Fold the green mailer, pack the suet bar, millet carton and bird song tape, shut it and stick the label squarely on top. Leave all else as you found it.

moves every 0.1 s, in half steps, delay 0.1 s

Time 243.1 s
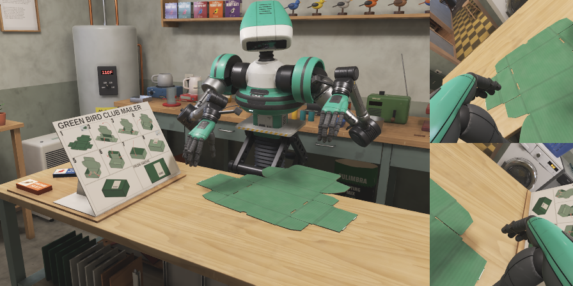C515 R487603572500600501443500418096t515488623i521606624m504606625r487607622l472604602e471585666 L594576561500600500556500583096t515512623i521394624m504394625r487393622l472396602e649590621

hold
R500492500e514504500 L500492500
R500476500e538506501 L501478501e493486499
R501462501e555498504 L501464501e490476499
R501464501e559492506 L501464501e492472503
R499480501e555500504 L499478501e494478503
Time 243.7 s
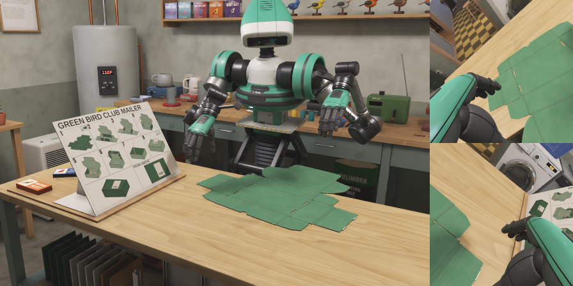C515 R487596572500600501443500418096t515488623i521606624m504606625r487607622l472604602e481585666 L594570562500600500556500583096t515512623i521394624m504394625r487393622l472396602e647585620

Re542510503 Le496494501
R499504499
hold
hold
hold
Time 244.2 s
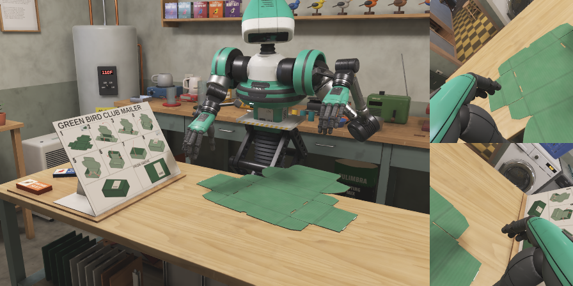C515 R487596571500600501443501418096t515488623i521606624m504606625r487607622l472604602e486586666 L594569561500600500556500583096t515512623i521394624m504394625r487393622l472396602e647585620

B500501500
B499505501
B497512501
B495520502
B493527503
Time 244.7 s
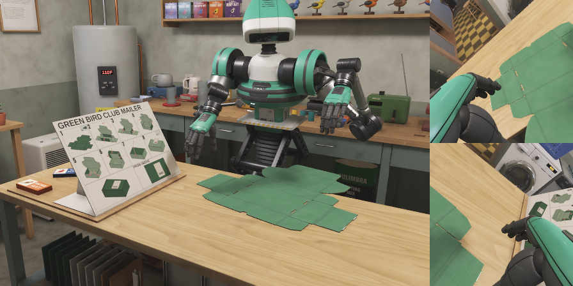C515 R491596570500600501444501417096t515488623i521606624m504606625r487607622l472604602e490586664 L597569560500600500556500583096t515512623i521394624m504394625r487393622l472396602e651585619

B491534504
B490539504
B489543505
B488546506
L501500499 B487548506
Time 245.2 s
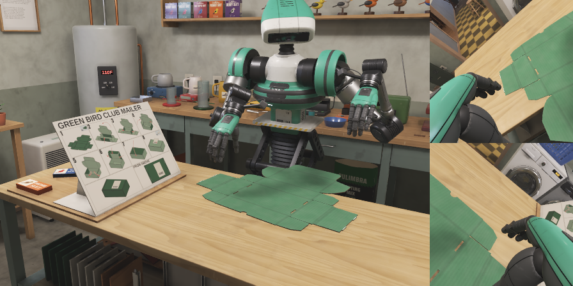C515 R514596561500600501445501416096t515488623i521606624m504606625r487607622l472604602e511586656 L620569553500600500554500584096t515512623i521394624m504394625r487393622l472396602e673585613

B487549505
B488549505
B488548505
B489545506
B489542505
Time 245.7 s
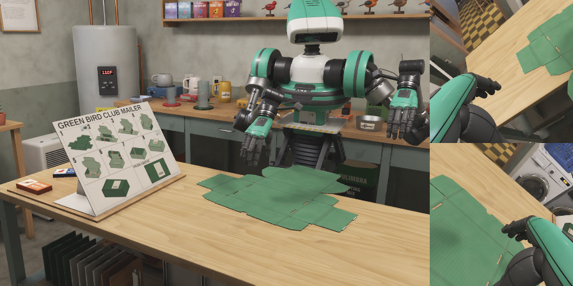C515 R541596551499600501447500415096t515488623i521606624m504606625r487607622l472604602e536586646 L648570545500600500553500585096t515512623i521394624m504394625r487393622l472396602e698585606

B490537504
B492532503
B494525503
B496519503
B497511502
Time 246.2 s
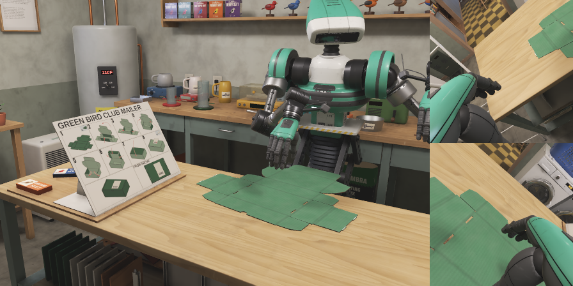C515 R558596546499600501448500415096t515488623i521606624m504606625r487607622l472604602e552586640 L665570541500600500551500586096t515512623i521394624m504394625r487393622l472396602e714585603

hold
hold
hold
hold
hold
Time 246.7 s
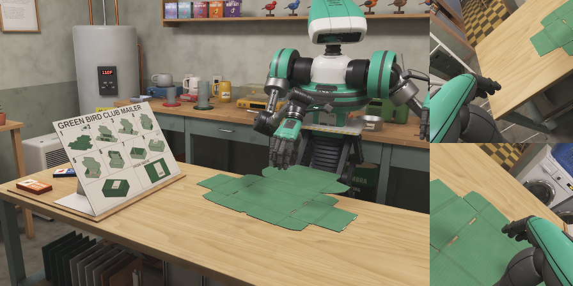C515 R558596546500600501448500415096t515488623i521606624m504606625r487607622l472604602e553586640 L665569541500600500551500586096t515512623i521394624m504394625r487393622l472396602e715585603

hold
hold
hold
hold
Rt509505502i500504498m500501500
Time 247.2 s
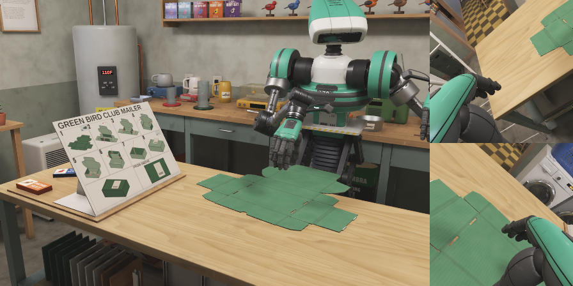C515 R559596545500600501448500415096t515488623i521606624m504606625r487607622l472604602e553586640 L666569541500600500551500586096t515512623i521394624m504394625r487393622l472396602e716585603

Rt540530500i501512494m500511498r500505499l500501499
Rt558560485i504528483m500526493r498515494l497504497
Rt546583464i505535474m500534486r497523488l493512491
Rt504585453i505528476m501528485r496526484l490517485
Rt482558465i502513487m501516488r497516489l491515485
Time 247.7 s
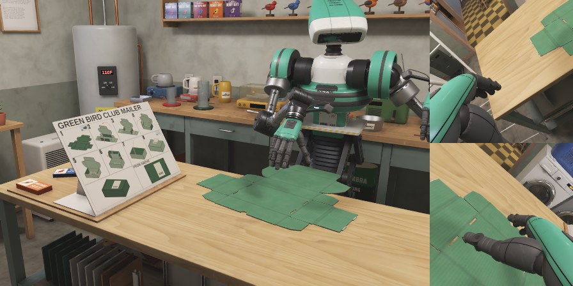C515 R559596545500600501448500415051t578574592i526638604m504642612r484631610l466614596e553586640 L666569541500600500551500586096t515512623i521394624m504394625r487393622l472396602e716585603

Rt485527482i501505494m500509492r498513488l494510489
Rt492507496i498496504m500502498l497504494
Rt496491507i493473520m499471516r500491507l499500500
Rt490477513i490442526m500419512r503446521l503471517
Rt481463510i493427517m501404478r506407497l512431509
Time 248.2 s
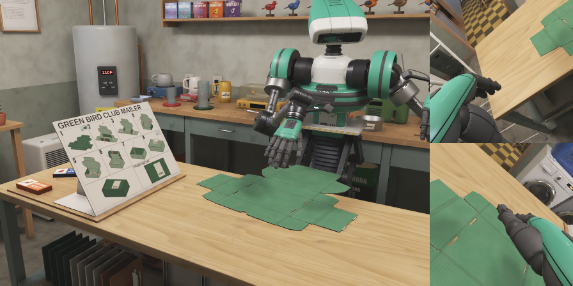C515 R559596545500600501448500415005t555591584i519611622m504611624r483623614l461614594e553586640 L666569541500600500551500586096t515512623i521394624m504394625r487393622l472396602e716585603

Rt470457499i499437503m502432450r507417456l516424477
Rt473465493i502464496l511451459
Rt484481494i501486497m501496482l507486466
Rt492492497i500496499r500499493
Rt497498498r500500495l501500495
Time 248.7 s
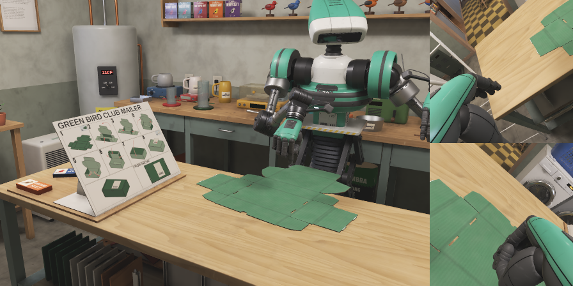C515 R559596545500600501448500415000t524546581i517550625m506544575r490540570l477538562e553586640 L666569541500600500551500586096t515512623i521394624m504394625r487393622l472396602e716585603

R477504506499496501500t497498499e472500514 L470510501501512499500e517482497
R445510513496488501500e435498534 L428526501501528496500e524468487
R421514520493484501500i500499500e417494549 L398536503501538496500e517464472
R415516520493484501500e435502554 L390538506501542496500
R418516520493484501500e458510551 L391538504501542496500
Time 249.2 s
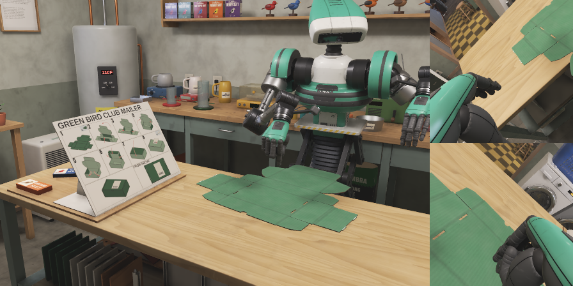C515 R545599549498600497456496410000t521544581i517548625m506544574r490540566l478538560e539585648 L648576541504600501570497571096t515512623i521394624m504394625r487393622l472396602e719577597

R421516520493484501500 L393540503501542499500
R419516518493484501500 L394540504501542499500
R418518520493484501500 L391538504501540499500e443500441
R418516520493484501500 L391538504500540497500e421520446
R418516520493484501500 L390538503500542497500
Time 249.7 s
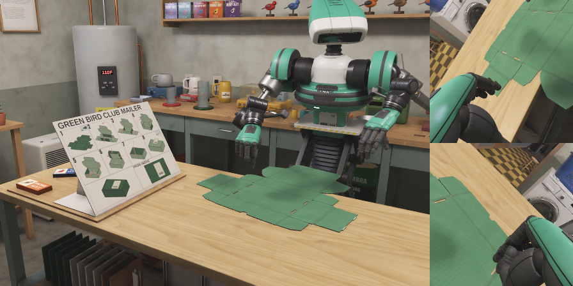C515 R524603553498599490470490405000t521544581i517548624m506544574r490540566l478538560e530587661 L621587542508600501591492542096t515512623i521394624m504394625r487393622l472396602e708574581

R418516520493484501500 L391538504500542497500
R419516518493484501500 L391536504500542497500
R419516518493484501500 L391536504500542497500
R419516518493484501500 L391538504500542497500
R418516520493484501500 L391538504500542497500
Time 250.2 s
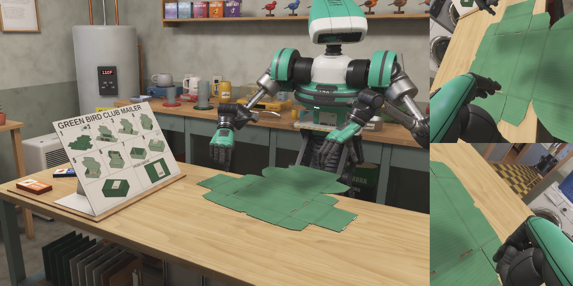C515 R502607558498599484484484403000t521544581i517548624m506544574r490540566l478538560e523584669 L594597542513599499599488506096t515512623i521394624m504394625r487393622l472396602e681579572

R418514520493484501500 L391538504500542497500
R419516518492484503500 L393538506500542497500
R421516520492484503500 L394538504500540497500
R443512514 L424526503500530497500
R475502506497496500500 L465510501
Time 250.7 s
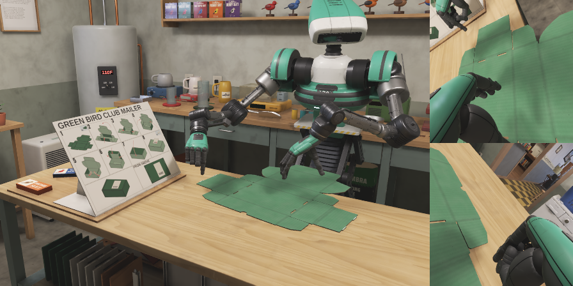C515 R482611563499597478497478403000t521544581i517548624m506544574r490540566l478538560e519580671 L568606543516599496595484472096t515512623i521394624m504394625r487393622l472396602e655575570

hold
R504498501
hold
L499500501
hold
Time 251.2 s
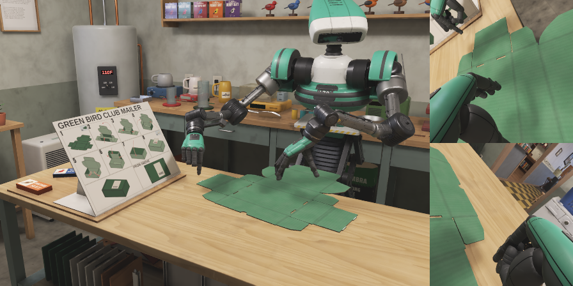C515 R482611563500597477498477403000t521544581i517548624m506544574r490540566l478538560e519580670 L567607543515599495594484471096t515512623i521394624m504394625r487393622l472396602e654575570

L497500500
R500500500
hold
hold
R500518503501498501500 L504520493
R499538504 L507542484
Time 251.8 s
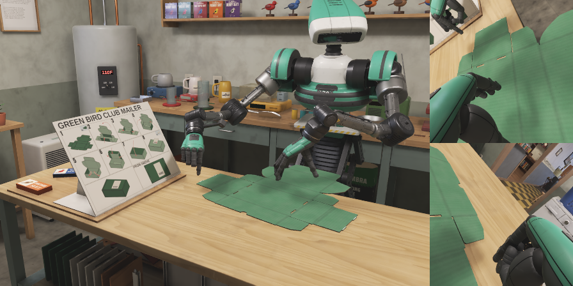C515 R482612563500597477498477403000t521544581i517548624m506544574r490540566l478538560e520580670 L567607543515599495594484471096t515512623i521394624m504394625r487393622l472396602e654575570

R499546504 L509548483
R500538503 L504540487
R500532503 L503534494
R500526503 L501528499499500501500
R500516500
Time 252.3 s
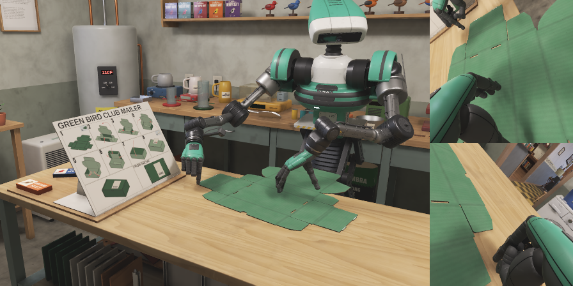C515 R482622564499597478499478403000t521544581i517548624m506544574r490540566l478538560e522582670 L568618539515599496594484471096t515512623i521394624m504394625r487393622l472396602e655578572

R500504500 L500504500
L500500500
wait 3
L501498501
R503498500 L503498500
L503498500
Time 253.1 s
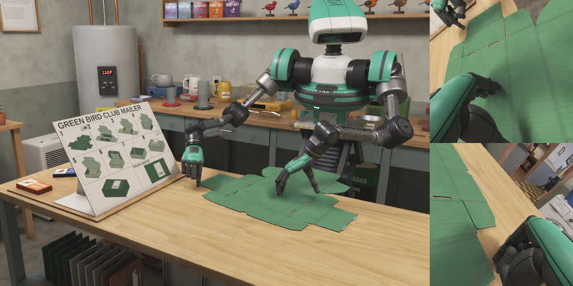C515 R482623564499597478499478403000t521544581i517548624m506544574r490540566l478538560e522583670 L568619539515599495594485471096t515512623i521394624m504394625r487393622l472396602e655578572

hold
R500498500
hold
L500502500
L500504500
L500506500
hold
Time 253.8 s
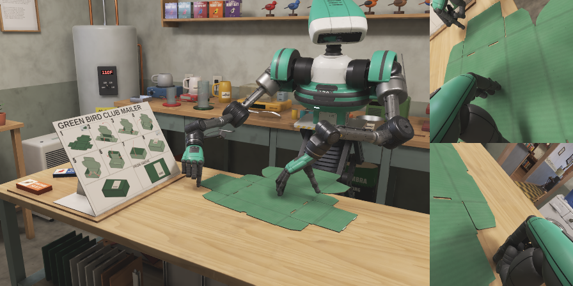C515 R482623564499597478499478403000t521544581i517548624m506544574r490540566l478538560e522583670 L569619539514599495595485471096t515512623i521394624m504394625r487393622l472396602e655578572

hold
R507500510
R514502525
R521502550 Lm500499500
R525502568
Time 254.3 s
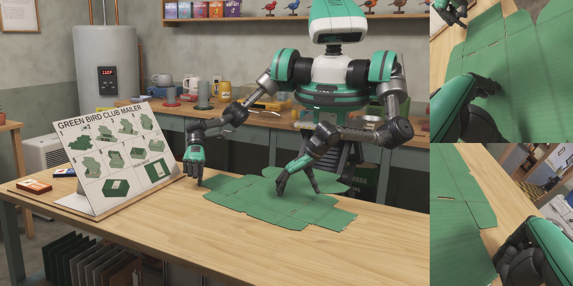C515 R484623567499597478499478403000t521544581i517549625m506544574r490540566l478538560e522584677 L569620539514599495595485471096t515512623i521394624m504394625r487393622l472396602e655578572

R534502579
R540502582
R545504582 L500502500m499499501
R548504579i501497499 Lm498499501
R555502575
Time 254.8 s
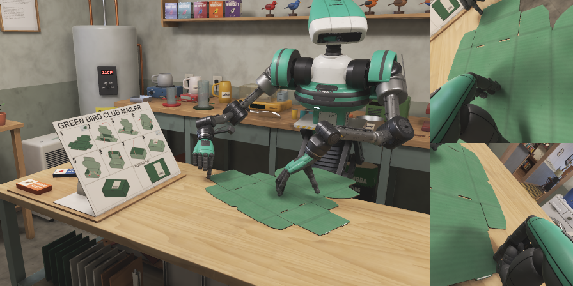C515 R493623587498597477499477403000t521544581i517550625m506544574r490540566l478538560e523585702 L569619539514599495595485471096t515512623i521394624m505394625r487393622l472396602e655578572

R559502571
R565502565i500496499
R569502561501496499500i500497499 Lm499500500
R572508555501492499500i500496499
R575516550501490499500
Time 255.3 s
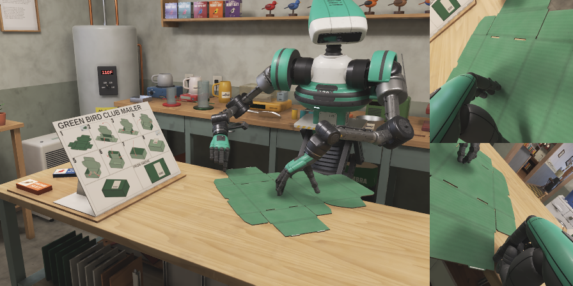C515 R510623604499597477501477403000t521544580i517547624m506544574r490540566l478538560e529581722 L568619540514599495595485471096t515512623i521394624m504393625r487393622l472396602e655578572

R578520544501488499500
R579516540501486499500i500499500
R582510531501486499500
R586504527501484499500i500501500
R588502520500484500500i500501500
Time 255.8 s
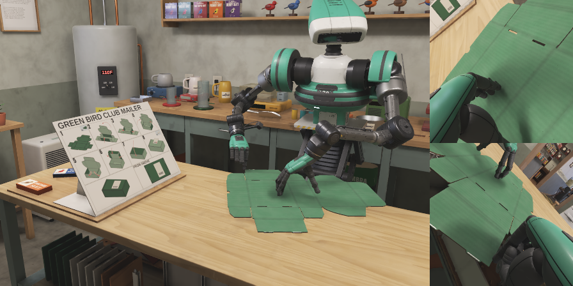C515 R531626615502598478511478403000t521544580i518545624m506544574r490540566l478538560e535578732 L569619540514599495595485471096t515512623i521394624m504394625r487393622l472396602e655578572

R588500514500482500500i500501500 Lm500499500
R591500506501482499500e518514501
R591500500501482499500i499504501
R589498493500482500500i499505502
R589498487500480500500
